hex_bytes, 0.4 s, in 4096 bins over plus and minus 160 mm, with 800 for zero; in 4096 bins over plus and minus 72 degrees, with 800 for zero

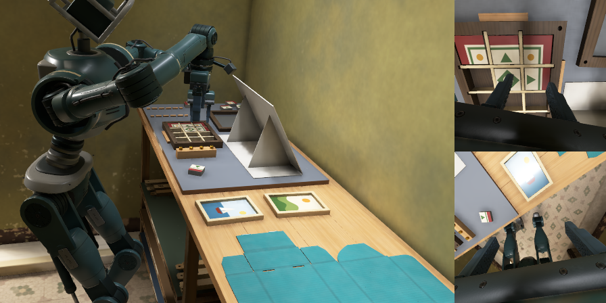R -48 414 1291, 0 100 0, -5 0 -100, 110. L -63 645 1886, 0 100 1, 100 0 7, 55. Base. Camera 1590, 3 38 92, 100 -8 0

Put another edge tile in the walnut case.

8008008008008008000003447FC7FF8037F6AEC7F9800800800
